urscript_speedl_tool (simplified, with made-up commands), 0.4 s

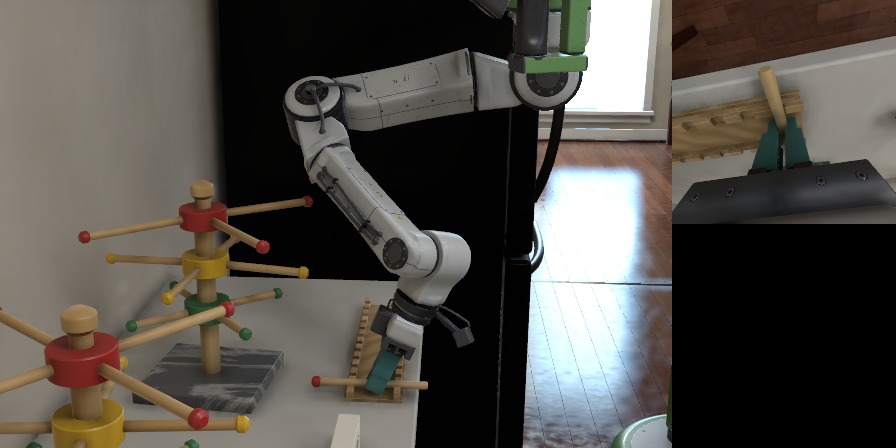R 56 647 1357, -41 91 4, -11 -1 -99, 11. Base. Camera 671, 0 28 96, 100 1 0

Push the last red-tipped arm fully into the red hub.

speedl(in_tool([-0.001, 0.000, -0.076, 0.00, 0.00, 0.00]), a=5)
rq_move(255)
set_base([0.000, 0.000, 0.000])
